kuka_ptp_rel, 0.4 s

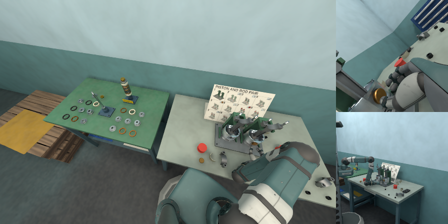R joints 14 80 117 -106 91, 559 -92 67, 92 39 0, 39 -92 -3, 24, tips 15 25 125, 23 66 126, 6 63 125. Torso joints 701. Base. Head 40 55. Camera -5 219 842, 44 37 -82, 64 -77 0

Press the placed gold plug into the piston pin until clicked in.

PTP_REL {A1 -0.15, A2 -0.21, A3 -0.29, A4 0.47, A5 0.01}
GRIP(2.3)
SET_thumb({thumb_x 1.0, thumb_y 12.1, thumb_z -3.3})
SET_index({index_x -0.4, index_y -8.4, index_z -2.2})
SET_middle({middle_x 0.0, middle_y -6.7, middle_z -2.4})
